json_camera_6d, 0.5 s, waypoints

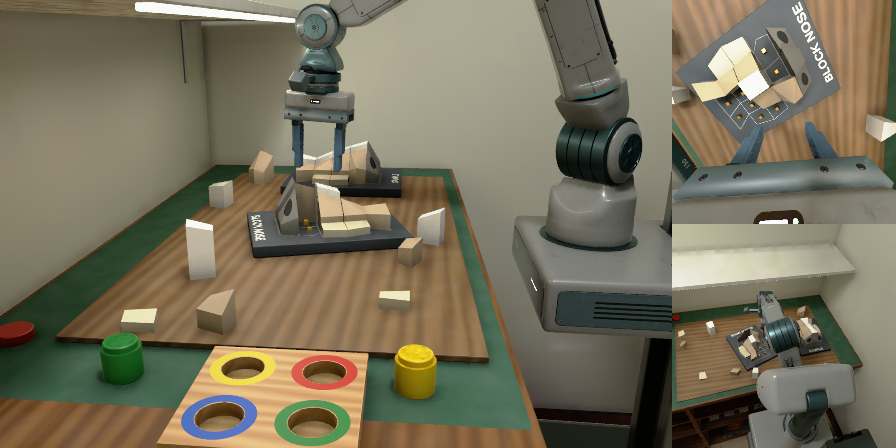R -31 -108 1068, -3 95 32, -96 -12 25, 60. Base. Camera 334, 0 -95 -30
{"arm": {"position": [-0.031, -0.108, 1.068], "rotation": [-0.277, 0.299, -0.913, -0.960, -0.119, 0.252], "gripper": 0.060}, "base": [0.000, 0.000, 0.000]}

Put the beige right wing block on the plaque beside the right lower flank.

{"arm": {"position": [-0.090, -0.099, 1.205], "rotation": [-0.921, 0.092, -0.377, -0.386, -0.329, 0.862], "gripper": 0.060}, "base": [0.000, 0.000, -0.001]}
